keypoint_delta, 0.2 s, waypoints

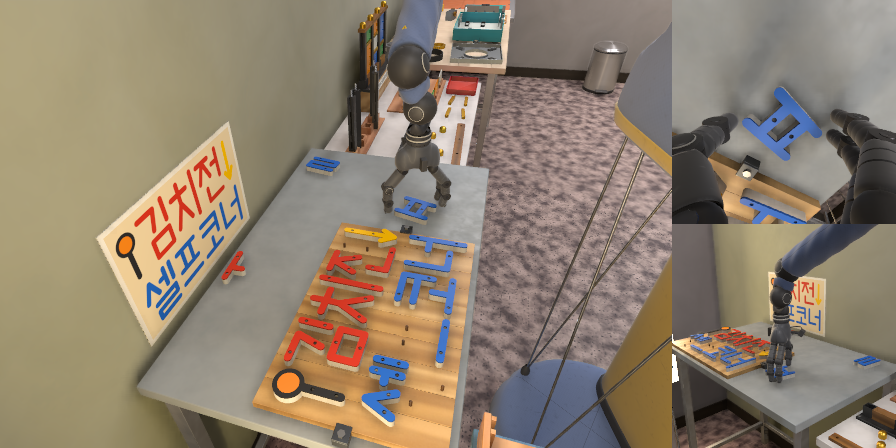R 173 693 956, 1 100 0, 98 -1 21, 121, tips 0 -73 176, 15 71 178, -15 71 178. Base. Camera 724, -3 62 78, 100 5 0

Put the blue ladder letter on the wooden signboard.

R500505500495500498504501500t500500501i500500500m500500500 B500500500
